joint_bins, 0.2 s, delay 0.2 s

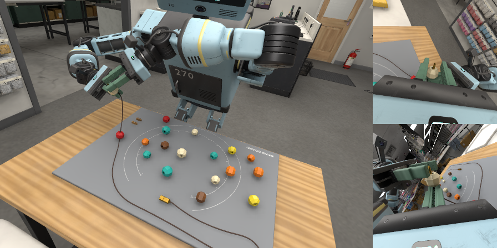R joints 86 65 -64 120 -17 22 -49, 492 -119 162, 29 96 1, 74 -22 -64, 4. L joints 145 13 -100 109 59 -49 88, 520 -123 202, 56 -58 -59, -55 -80 25, 30. Torso joints 327. Base. Camera 961 307 475, -78 -29 -56, -42 90 11

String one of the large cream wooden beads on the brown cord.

128 128 128 128 128 128 128 0 128 128 128 128 128 128 128 0 128 128 128 128
